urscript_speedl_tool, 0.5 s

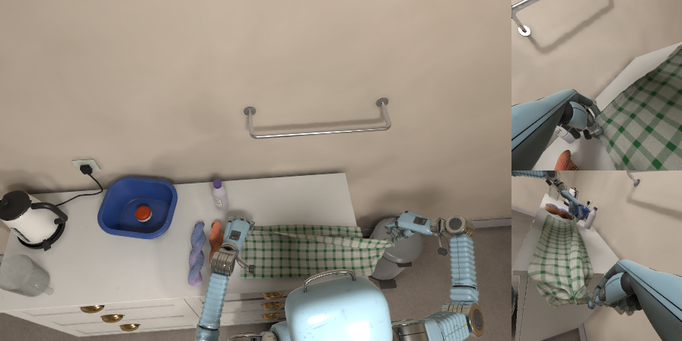R 499 1356 521, -3 98 -18, -82 8 57, 0, tips 18 79 126, 18 95 126, 7 66 81, -9 64 58, -22 62 51. L -68 1354 537, 4 99 11, -26 12 -96, 0, tips 16 -85 124, 25 -92 128, 7 -94 129, -11 -90 122, -28 -93 107. Camera 2232, -2 86 52, 100 2 0

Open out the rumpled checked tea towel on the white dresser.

speedl(in_tool([-0.033, 0.025, 0.042, 0.01, 0.02, 0.00]), a=5) # right
rq_move(255) # right
set_thumb([0.000, 0.000, 0.000]) # right
set_index([0.000, 0.000, 0.000]) # right
set_middle([0.000, 0.000, 0.000]) # right
set_ring([0.000, 0.000, 0.000]) # right
set_little([0.000, 0.000, 0.000]) # right
speedl(in_tool([-0.013, -0.034, 0.052, 0.02, -0.01, -0.12]), a=5) # left
rq_move(255) # left
set_thumb([0.000, 0.000, 0.000]) # left
set_index([0.000, 0.000, 0.000]) # left
set_middle([0.000, 0.000, 0.000]) # left
set_ring([0.000, 0.000, 0.000]) # left
set_little([0.000, 0.000, 0.000]) # left
